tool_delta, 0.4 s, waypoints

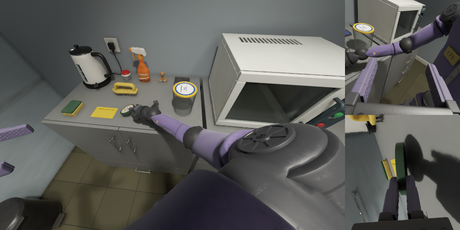R -215 458 407, -76 40 51, 34 92 -22, 10. L -249 170 73, 89 7 45, 45 -15 -88, 68. Camera 1359, 0 77 63, 100 0 0

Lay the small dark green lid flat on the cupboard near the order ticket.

R501501499499500500540 L500500500500500500500
